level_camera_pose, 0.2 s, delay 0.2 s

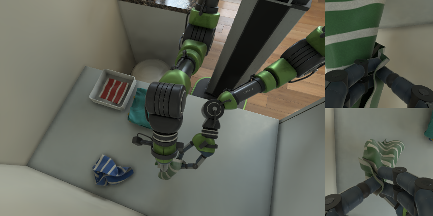R -16 553 58, -1 99 -13, 10 13 99, 0, tips 0 -5 141, 12 7 145, -12 6 144. L 38 681 43, -72 38 -58, 63 0 -78, 0, tips 0 5 146, 12 -5 147, -12 -3 147. Base. Camera 831, -5 93 37, 100 5 0
R496638264499599487510513599000t500500500i500500500m500500500 L510670261428538442563500422000t500500500i500500500m500500500 B500500500

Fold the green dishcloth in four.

R497636267499600490506510599000t500520488i500482491m500484491 L519666263419547466538498408000t500469480i500524486m500525486
